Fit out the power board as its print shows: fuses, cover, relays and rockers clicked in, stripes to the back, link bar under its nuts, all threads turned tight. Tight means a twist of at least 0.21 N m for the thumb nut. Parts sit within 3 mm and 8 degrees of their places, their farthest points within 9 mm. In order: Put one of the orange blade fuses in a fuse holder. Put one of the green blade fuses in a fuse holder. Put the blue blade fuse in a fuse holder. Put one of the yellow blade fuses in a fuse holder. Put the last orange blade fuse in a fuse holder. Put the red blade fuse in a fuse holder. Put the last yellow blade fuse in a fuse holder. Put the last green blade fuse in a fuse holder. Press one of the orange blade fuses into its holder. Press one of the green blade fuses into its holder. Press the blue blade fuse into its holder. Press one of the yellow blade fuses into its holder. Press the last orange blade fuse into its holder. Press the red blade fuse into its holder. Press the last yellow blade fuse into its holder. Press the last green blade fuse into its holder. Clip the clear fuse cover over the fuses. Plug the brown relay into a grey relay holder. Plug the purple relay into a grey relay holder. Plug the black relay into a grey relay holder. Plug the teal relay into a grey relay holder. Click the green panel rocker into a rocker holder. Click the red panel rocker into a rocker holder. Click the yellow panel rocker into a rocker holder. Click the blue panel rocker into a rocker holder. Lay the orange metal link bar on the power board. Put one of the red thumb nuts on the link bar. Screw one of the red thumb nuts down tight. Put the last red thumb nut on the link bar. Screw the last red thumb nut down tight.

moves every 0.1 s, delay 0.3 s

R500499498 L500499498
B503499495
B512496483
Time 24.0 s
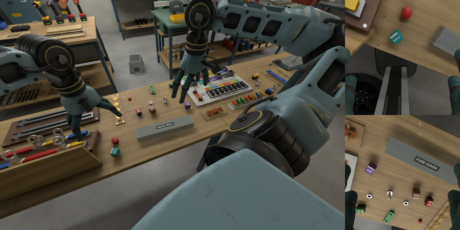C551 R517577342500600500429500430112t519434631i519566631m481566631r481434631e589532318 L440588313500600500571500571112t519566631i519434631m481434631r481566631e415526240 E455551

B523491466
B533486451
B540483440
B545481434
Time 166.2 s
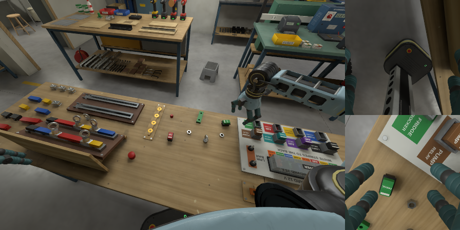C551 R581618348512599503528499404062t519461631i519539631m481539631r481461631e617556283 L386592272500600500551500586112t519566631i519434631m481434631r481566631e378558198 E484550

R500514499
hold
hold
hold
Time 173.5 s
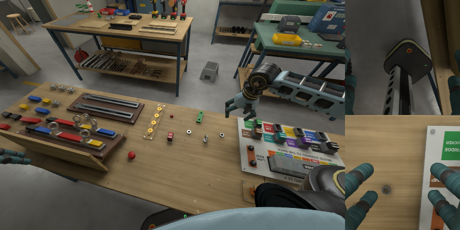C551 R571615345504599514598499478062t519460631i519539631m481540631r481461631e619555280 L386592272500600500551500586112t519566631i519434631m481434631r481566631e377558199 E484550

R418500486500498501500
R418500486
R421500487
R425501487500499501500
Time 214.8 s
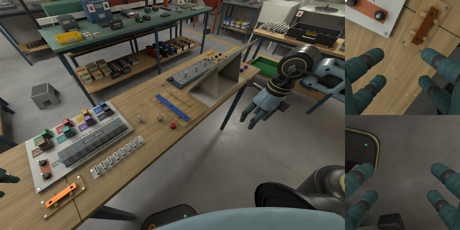C550 R577597325500600501587500550062t519461631i519539631m481539631r481461631e624549266 L385597271500600500594500465040t519528631i519472631m481472631r481528631e378559198 E484550

B500527511
B499539515
B498548519
B497555522
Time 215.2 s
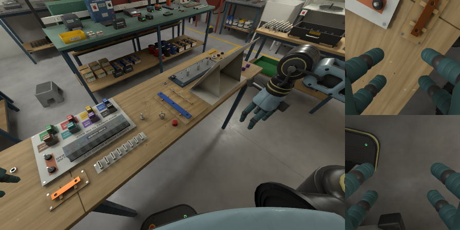C551 R577597325499600500587501550062t519461631i519539631m481539631r481461631e622548263 L385596271499600500594501465040t519528631i519472631m481472631r481528631e376558196 E484550

B497559524
B497561525
B498561525
B498559524
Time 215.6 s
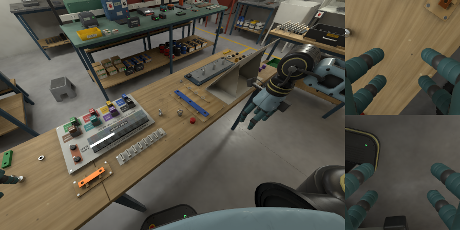C551 R577597325500600500587500550062t519461631i519539631m481539631r481461631e624548265 L385597271500600500594500465040t519528631i519472631m481472631r481528631e378559196 E484550

B498555522
B498548520
B499539516
B499529512
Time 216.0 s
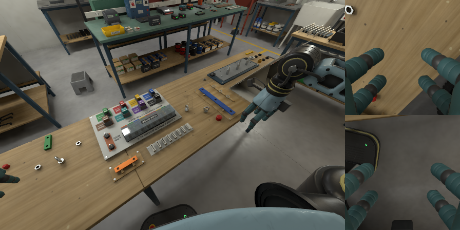C551 R578597325500600500587500549062t519461631i519539631m481539631r481461631e621548264 L386597271500600500594500465040t519528631i519472631m481472631r481528631e376559194 E484550

B499518507
hold
hold
hold
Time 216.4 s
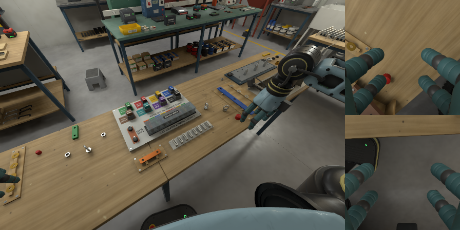C551 R578596325500600500587499549062t519461631i519539631m481539631r481461631e625548264 L386597271500600500594500465040t519528631i519472631m481472631r481528631e379559197 E484550

hold
hold
hold
hold
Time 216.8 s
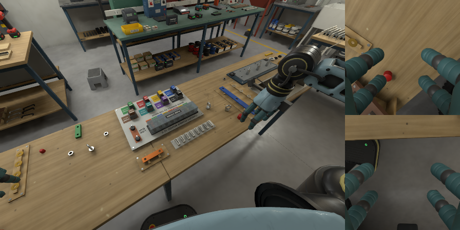C551 R577597325500600500587500549062t519461631i519539631m481539631r481461631e623548264 L385596271499600500594501465040t519528631i519472631m481472631r481528631e377559196 E484550

hold
hold
R493502498500504500500t500499500i500501500m500501500r500499500
R482503496500509500500
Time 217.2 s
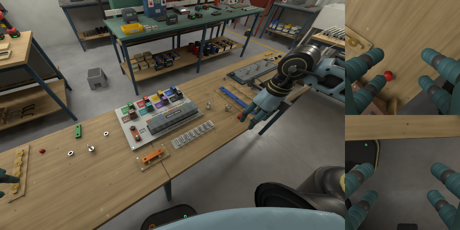C551 R578597325500600500587500550062t519461631i519539631m481539631r481461631e624548264 L386597271500600500594500465040t519528631i519472631m481472631r481528631e379559197 E484550

R463507493500517500500
R447511490500525500500m500501500
R433514488500532500500
R425516486500536501500
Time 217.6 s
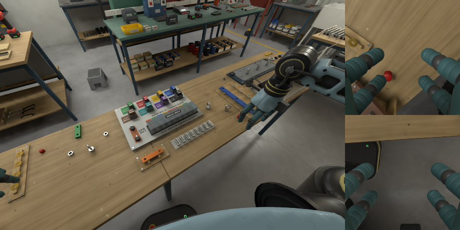C551 R575597325500600500589500546063t519460631i519540631m481539631r481460631e623549266 L385597271500600500594500465040t519528631i519472631m481472631r481528631e378559197 E484550

R421516485500538501500
R420517485500538501500e454525564
R420517485500539501500e442522562
R420517485500539501500
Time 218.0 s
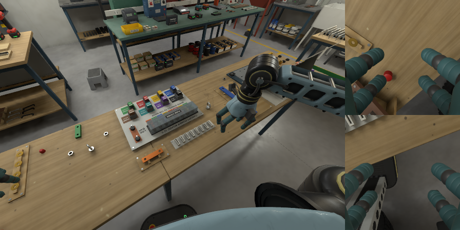C551 R553602321501600500599499511064t519460631i519540631m481540631r481460631e618554282 L385597271500600500594500465040t519528631i519472631m481472631r481528631e378559197 E484550

R420517485500539501500
R420516485500538501500
R422516485501537501500
R427517486501535501500
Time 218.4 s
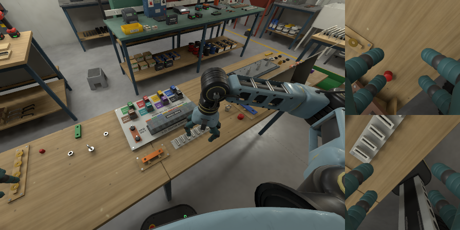C551 R521609315501600499591499459064t519460631i519540631m481540631r481460631e592564309 L386596271500600500594500465040t519528631i519472631m481472631r481528631e378559196 E484550

R441523489501529501500
R458530492500522501500
R477537495500513502500
R491540498
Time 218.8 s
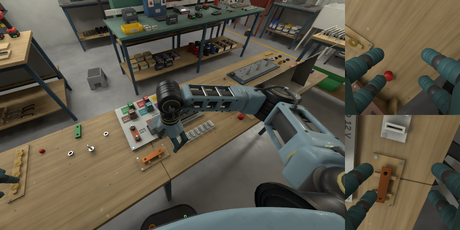C551 R497614311501600500568499427064t519460631i519540631m481540631r481460631e572569316 L386596271500600500594500465040t519528631i519472631m481472631r481528631e379559196 E484550

R499534500
R502523500
R502512500
R502505500501500500500
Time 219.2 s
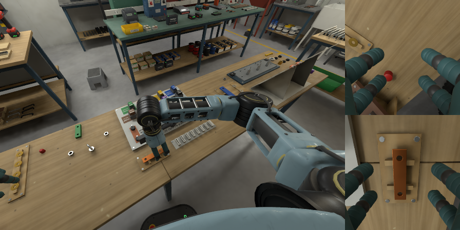C551 R485626309500600499552499414064t519460631i519540631m481540631r481460631e561576316 L386597271500600500594500465040t519528631i519472631m481472631r481528631e379559196 E484550

hold
hold
R501499499
R501500499t500506500i500494500m500494500r500506500
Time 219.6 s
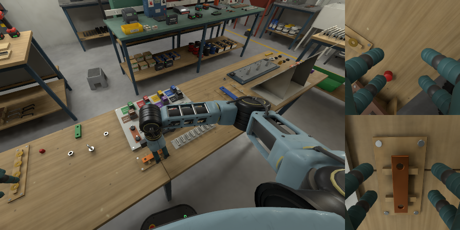C551 R485633309500600500552500414064t519460631i519540631m481540631r481460631e561578315 L386597271500600500594500465040t519528631i519472631m481472631r481528631e379559196 E484550

R501504500t500512500i500488500m500488500r500512500
R501509501t500512500i500488500m500488500r500512500
R501513502t500512500i500488500m500488500r500512500
R502513502t500512500i500488500m500488500r500512500
R502509501t500511500i500488500m500488500r500512500
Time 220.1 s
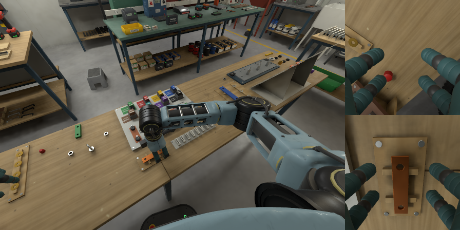C551 R485633309500600500552500414053t519466631i519535631m481535631r481465631e561578315 L386597271500600500594500465040t519528631i519472631m481472631r481528631e379559196 E484550

Rt500509498i500485496m500485496r500515496
Rt500503500i500496500m500495500r500504500
Rt500508497i500488495m500488495r500512495
R501497499t500516494i500477490m500477490r500523490
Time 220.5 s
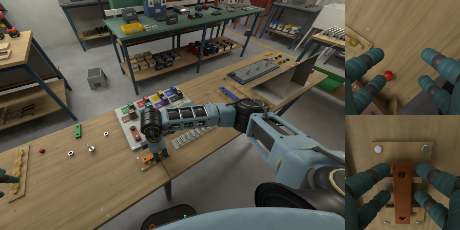C551 R485638310500600500552500414024t519481631i519521631m481521631r481479631e562580314 L386597271500600500594500465040t519528631i519472631m481472631r481528631e379559196 E484550

R501492500t500520490i500470484m500470484r500530484
R501476500t500519491i500471485m500472485r500528485
R500461500500501500500t499517492i500472486r500527486
R497458502500507500500m500473486
